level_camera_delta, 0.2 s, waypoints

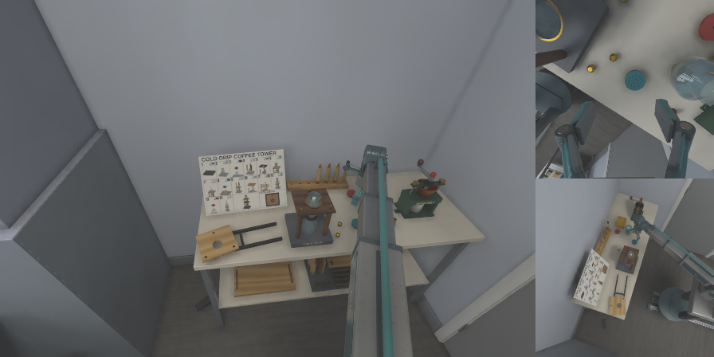R 399 733 746, -1 100 -1, 68 1 73, 78. Camera 921, 0 64 77, 100 0 0

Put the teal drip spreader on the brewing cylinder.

R531557500501501499500
